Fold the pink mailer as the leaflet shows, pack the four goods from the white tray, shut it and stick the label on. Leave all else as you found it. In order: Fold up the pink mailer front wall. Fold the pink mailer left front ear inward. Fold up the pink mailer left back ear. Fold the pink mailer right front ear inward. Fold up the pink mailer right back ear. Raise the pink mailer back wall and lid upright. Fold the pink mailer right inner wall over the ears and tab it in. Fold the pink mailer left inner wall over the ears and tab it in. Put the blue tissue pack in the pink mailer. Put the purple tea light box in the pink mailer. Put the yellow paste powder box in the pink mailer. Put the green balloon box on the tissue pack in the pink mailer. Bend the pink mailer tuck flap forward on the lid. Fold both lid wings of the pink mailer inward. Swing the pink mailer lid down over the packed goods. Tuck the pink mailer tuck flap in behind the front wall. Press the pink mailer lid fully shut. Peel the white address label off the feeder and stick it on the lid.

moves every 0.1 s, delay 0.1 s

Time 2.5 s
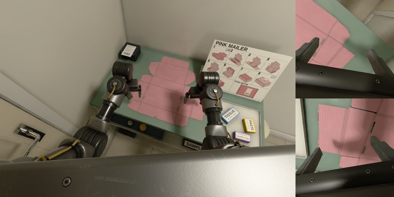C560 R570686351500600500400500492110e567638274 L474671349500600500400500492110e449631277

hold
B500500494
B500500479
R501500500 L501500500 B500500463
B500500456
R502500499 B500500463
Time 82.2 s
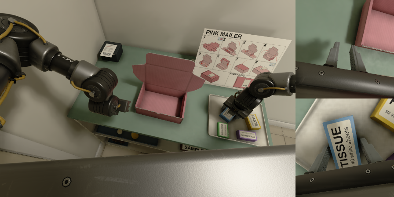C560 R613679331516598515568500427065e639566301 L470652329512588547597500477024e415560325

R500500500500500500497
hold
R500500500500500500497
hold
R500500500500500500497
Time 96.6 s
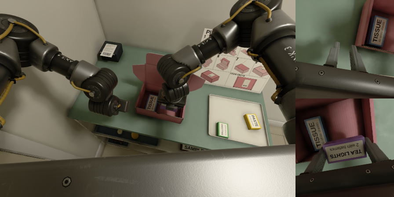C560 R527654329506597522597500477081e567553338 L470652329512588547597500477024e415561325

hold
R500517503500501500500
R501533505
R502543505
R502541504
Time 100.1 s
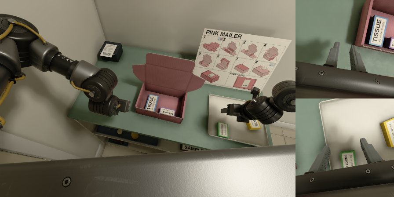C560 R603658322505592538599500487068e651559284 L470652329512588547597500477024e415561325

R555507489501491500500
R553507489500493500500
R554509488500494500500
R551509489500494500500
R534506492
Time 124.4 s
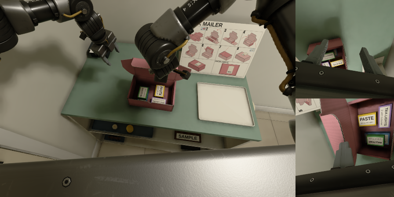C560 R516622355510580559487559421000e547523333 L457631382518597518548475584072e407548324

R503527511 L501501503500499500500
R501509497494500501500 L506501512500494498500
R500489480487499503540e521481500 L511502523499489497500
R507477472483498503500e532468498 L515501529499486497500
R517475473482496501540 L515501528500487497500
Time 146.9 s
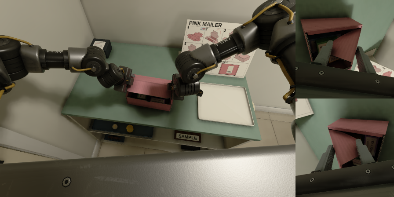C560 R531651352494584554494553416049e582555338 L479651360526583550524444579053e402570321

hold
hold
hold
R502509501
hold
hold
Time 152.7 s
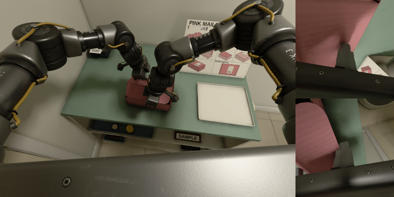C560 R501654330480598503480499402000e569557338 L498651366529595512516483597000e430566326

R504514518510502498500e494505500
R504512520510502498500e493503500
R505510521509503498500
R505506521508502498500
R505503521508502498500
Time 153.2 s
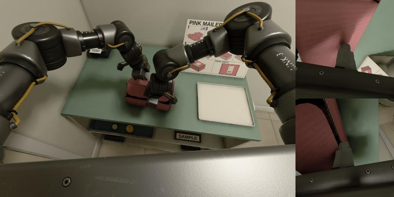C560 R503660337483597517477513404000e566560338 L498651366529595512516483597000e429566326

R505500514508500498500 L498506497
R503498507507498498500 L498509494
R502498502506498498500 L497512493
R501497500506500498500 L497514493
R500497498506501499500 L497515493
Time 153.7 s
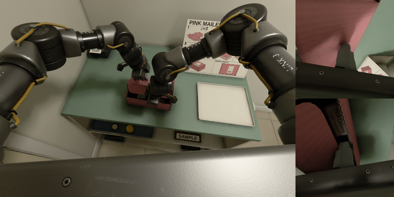C560 R504661342486595528478524405000e564561337 L498652365529595512516483597000e429566326

R499498498507502499500 L498515494
R500499498506502499500 L498512496
R499498499506501499500 L498512496
R500498499505501499500
R499498499505501499500
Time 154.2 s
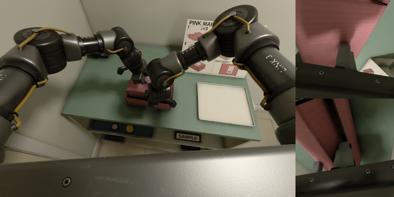C560 R504661340488592536477533409000e559561337 L498656363529595512516483597000e428569326

hold
R500498501
hold
hold
hold
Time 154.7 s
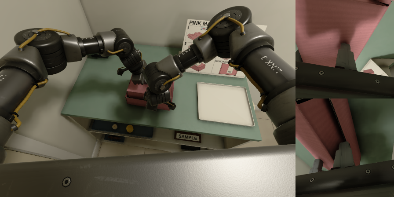C560 R504661339489591540477537410000e556562337 L498656363529595512516483597000e428569326

R501491494499498500500 L498507498
R503484486496496500500 L498509498
R509478483493492500500e518478504 L498511497
R517477484490488500500e533475503 L499511498
R525476488489485499500 L499511498
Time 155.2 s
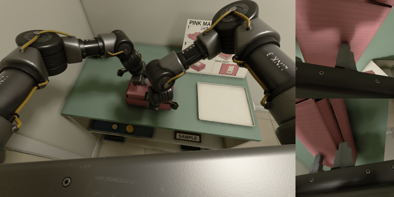C560 R505656335487593534482532407000e559557337 L498658362529595511516484597000e428571325

R528477491489485499500 L499512499
R520485494492489500500 L499514499
L499517499
L499517499
L499516499
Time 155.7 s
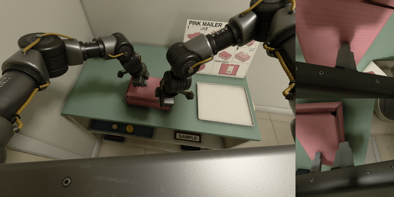C560 R515647331483597518501519402000e576549339 L497660363529595513516482597000e428572326

L498506499
L496496499
L487485499
L478476501
L469472501e469477500
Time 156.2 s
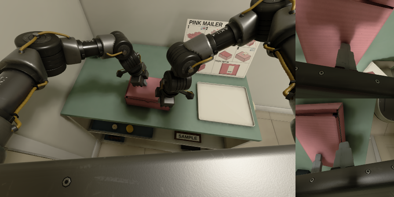C561 R515647330483597518500518402000e576548337 L495658361528595511516484597000e426570324

R499499499 L467475501
L477484502
hold
hold
L500500500
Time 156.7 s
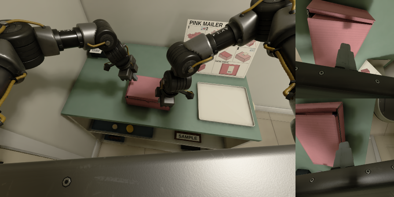C560 R515647331483597518500518402000e577549338 L484648362529595511516483597000e415563324

hold
L500505494500499500500
L501513486500498500500
L501520480500497500500
L501520479500496500500
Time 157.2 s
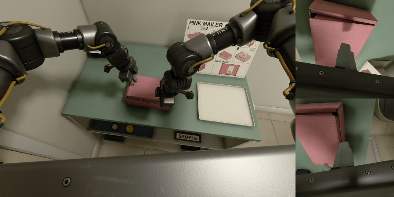C560 R515647331483597518500518402000e576549338 L484650360528595512515484598000e414565324

L501518482
L501515488
L501513493
L500511497
L500510498500500500500
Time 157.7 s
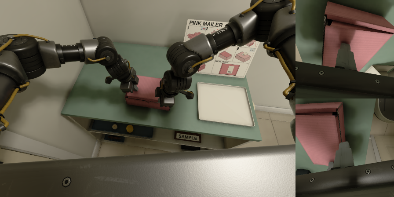C560 R515647331483597518500518402000e576549338 L485658353528595513511483598000e412571322

hold
hold
hold
R510502508502503500540 L498500499
R520503514503506500540 L495491501499500500540
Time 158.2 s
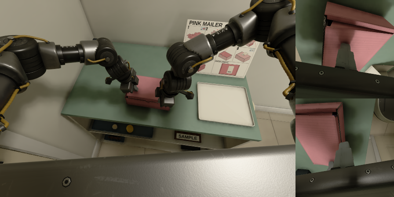C560 R515647331483597518500519402000e576549338 L485659353528595514511482598000e412572322

R527504517504507499540 L487486506502500501540
R527503517504507499540 L480484510505501502540
R525503516505507500530e522500497 L473489512508502503540
R524505517505507500500 L470496513509503503532
R522509517505505499500 L475507510510502503500e481500493
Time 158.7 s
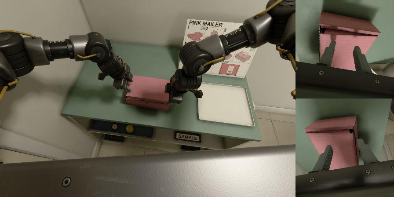C560 R527649339486595527489525404058e586549336 L476653357525595520513476596048e406567321

R519514517505503499500 L483515504510500503500
R515519517505502499500 L492514500507499502500
R511521515505501499500
R504514511504500500500 L502501500
R498507505 L505502499
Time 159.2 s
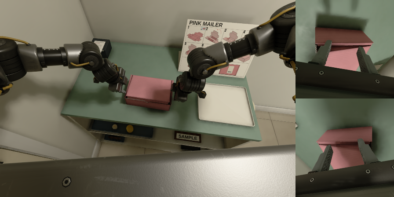C560 R535657347489593535485533407058e593555334 L470658358522593531515466593058e400570318

R493502502 L507502499
R492501500 L507501499
R495498501 L505497500
R499494501 L502494500
R506494500 L495494501
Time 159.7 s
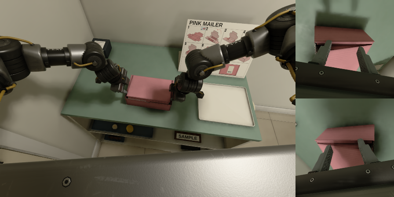C560 R533658348489593536486534407058e592558334 L472658358522593530515466593058e402570319

R512499497501500500500 L489499502501500499500
R514511496506500501500e516511494 L486511502506500499500
R509521496512499502500e518530489 L489521500512499499500
R505527497515498502500e522545483 L494527498515499499500
R501527498515498501500e519546482 L498527498515499499500
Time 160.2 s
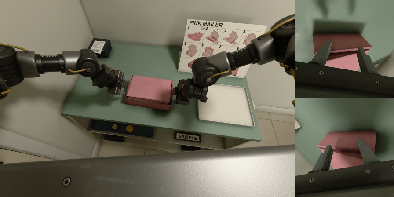C560 R537662347486588545486543411058e598561332 L468662358522589540514456589058e397573316

R499522500512499500500e511535486 L503521498511499500500
R496515501508499500500e506525490 L504515499507499500500
R493508502e503517493 L507508499504500500500
R493504501502500501500e501512495 L507505498
R495501501e500506498
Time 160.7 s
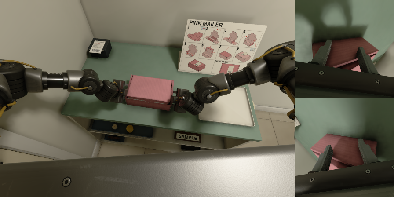C560 R536670348485581557487556418058e603578326 L469670358522582552513444582058e396583311

R497500500e499503499 L504500499500500499500
hold
hold
hold
R496493499494499502500 L504493499494501500500
R496487499488499503500 L504487498488501501500
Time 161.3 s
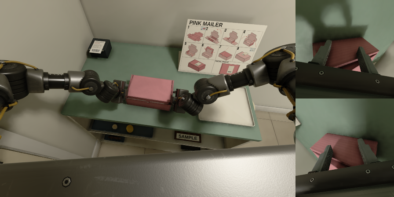C560 R536671348486580558487556418058e603579325 L469671358521582553513444582058e396584311

R496484500485500503500 L504484499485500501500
R497485500485500503500 L504486498484500502500
R497486500485500504500 L503486499484500502500
R497486501485500504500 L503486500484500501500
R497487501484500504500 L503487500484500501500
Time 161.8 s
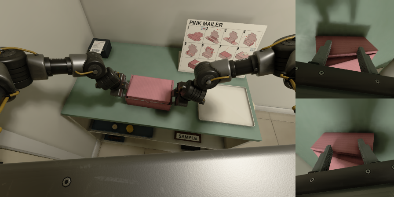C561 R536665347483591539486537408058e604571327 L469665357518592534515464592058e402576317

R497488502484500504500 L503488501484500502500e521482512
R498489502484501504500 L503488501484500502500e524483512
R499489503485501504500 L503489502484500502500e526485511
R501490503485500503500 L501490503484499502500
R500491504485500503500 L501491503484500503500
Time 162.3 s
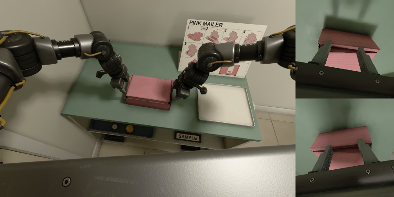C560 R535659348478597514484511402058e604564328 L470659358515599508516489598058e412568323

R500492504484500502500 L500492504485500503500
R501493504485500502500 L500493504485500503500
R501493505485500503500 L500494505485500503500
R501494505485500503500e487494506 L500495503484500503500e566496502
R501495504487500502500 L500498501486499503500e574505495
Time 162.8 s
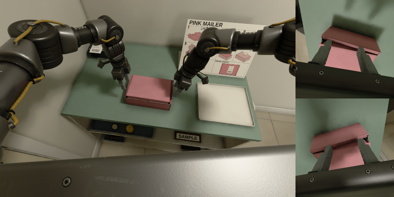C560 R535656350474596489484484402058e601561330 L470655360511598482516516597058e431564326

R501496503489500502500 L505496509492499501500e564504493
R501497503491500502500 L505494509494499501500e537495495
R500498502494500501500 L500494504494500501500e512489500
L495498497e501494502
L496500498498500500500e498498501
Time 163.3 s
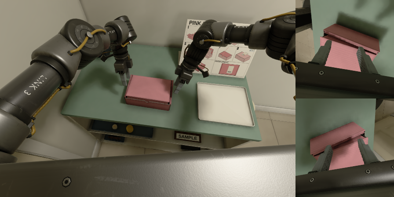C560 R535654352471591472485467407058e594560333 L471654363509594466515533593058e454563325

Le498499500
hold
hold
hold
R499499499505498498518 L498502498505501499518
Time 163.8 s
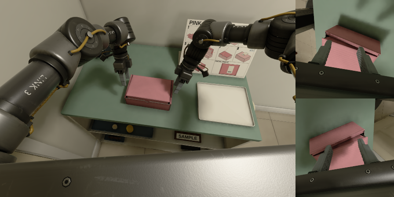C560 R535654352471591471485466407058e594560333 L471653362509593464515534593058e454562325

R499498499511497496500 L498501497511503497500e450481509
R498496498515496495500 L498497498515505495500
R497496497518494494500 L499494499519506494500
R497497497520493493520 L500496498521506493520
R498499498522493494500 L501498498523506494500
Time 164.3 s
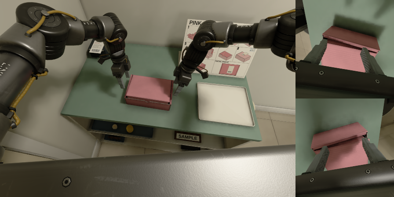C561 R535653351478597487489485402076e598558332 L470653361512597481521516596076e432556328

R497501498523493494500 L502501497524507495500
R497503498524493494500 L503503496524507496500
R496504498523493494500 L504504496523507496500
R495505499521494495500 L504505497521506497500
R493506499518494496500e486508504 L506506497518505498500
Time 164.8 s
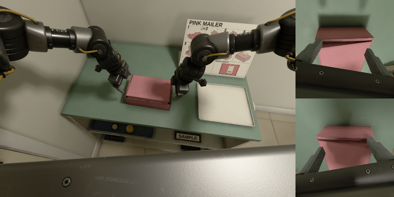C560 R533653350487596523502524403096e597558332 L471654360520596519532476592096e410555324

R491505500511496497500 L508506497511503499500
R490504501505498499500 L510504497505502499500
R493500502 L508500499
R498497501 L504497500
R498495501 L503495500
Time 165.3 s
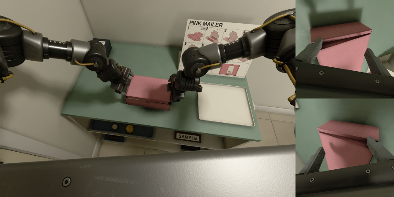C560 R530656350489591539509540409096e591560334 L475656359523591534536460584096e407559323

R498494501 L502495500e503495501
L502496500
R498497501500501501500
hold
hold
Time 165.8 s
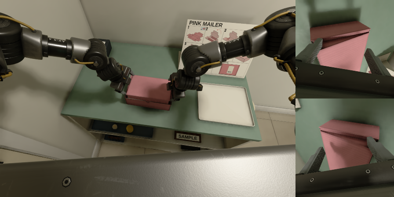C560 R530654351489591539509540409096e591559334 L475654359522591534536460584096e408557323

R505500498502501501500 L494501500501499499500
R511503496504500501500 L488504500504500499500
R513512494511500500500 L485512499511500498500
R509519493517499499500 L490519496517500496500
R502521493517499499500 L495521495516499497500
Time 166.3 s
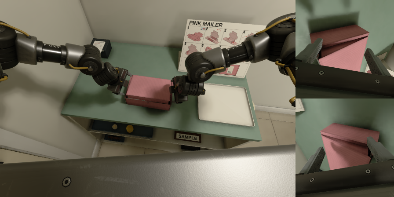C560 R534657349489587548509549413096e594562333 L471657359524587543536451580096e403560321

R497517496512499499500 L500517496512499498500
R494510500506500500500 L505510498506500499500
R493505501 L508505498e506506501
R495498502497500501500 L507498500497500500500e508494505
R496493501493500502500 L504493500492500501500
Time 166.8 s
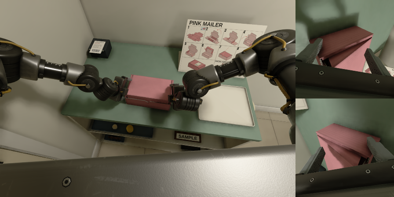C560 R532663348489580560510560421096e592573331 L472663358525580554534440572096e399570318

R497489502490500503500 L504490501490500501500
R497489501490500503500 L503490500489500500500
R498489502490501504500 L504490500489500500500
R497490502490501504500 L503490500490499500500
R497492501 L503493500493499500500
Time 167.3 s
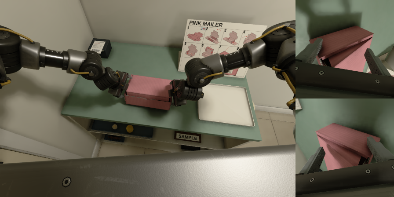C560 R532659349487588546509547412096e594567332 L472659358523588541536453581096e403563321

hold
R497498500
hold
hold
R497495501495501502500 L503495500495499499500
R497492503490501503500 L504492501490499500500
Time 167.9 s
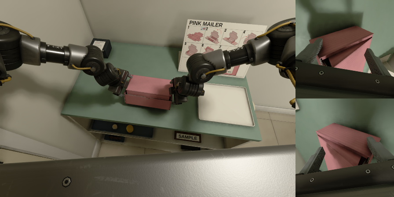C560 R532658349487590542509544410096e596565332 L472658358522590537537457583096e405561322

R497490504488501504500e505485500 L505490503488499501500
R497490504488501504500e504486500 L505491503487500501500
R497490504488501504500e504488500 L505491502487500501500
R497490505487501504500e503489500 L505491503487499501500
R497492505487501504500 L505492503487499501500
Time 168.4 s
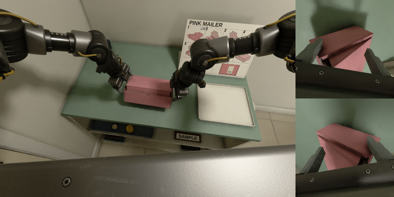C560 R532654350484596524508525404096e598558332 L472654360519596518538476589097e410556324

R497492505487501504500 L505492504487499500500
R497493505488501504500 L505494503487498500500
R497493505488501504500 L505494504487498501500
R497493506488501504500 L505495504487499501500
R497494506487502504500 L505495504487499501500
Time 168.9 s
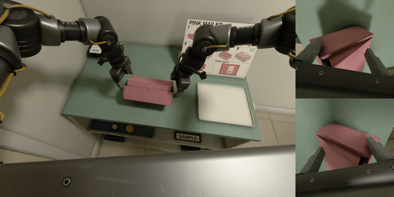C560 R533651352481598503508505400096e598555332 L472651362516599498538496592097e420553326

R497495506487502504500 L505496504487498501500
R497495506488502504500 L504496504487498501500
R497496506488501504500 L504498504487498501500
R498496506488501503500 L505497504488498501500
L506497503492499500500
